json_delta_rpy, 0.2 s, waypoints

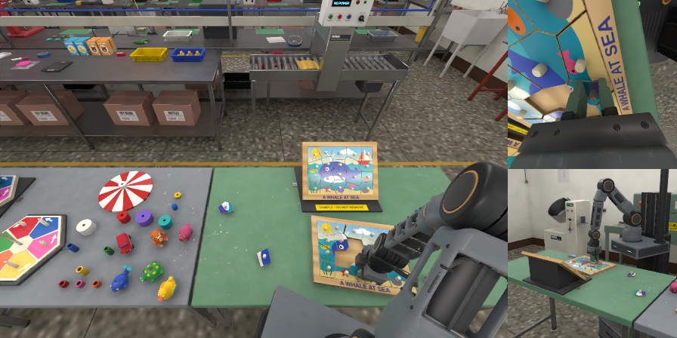R 355 -60 30, 0 0 -100, -100 -4 0, 22. Base. Camera 13 197 775, 63 26 -74, 38 -92 0

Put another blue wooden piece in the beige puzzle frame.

{"arm": {"position": {"x": 0.2, "y": 3.8, "z": 20.2}, "rotation": {"roll": 0.0, "pitch": 0.1, "yaw": 0.0}, "grip": 0.36}}
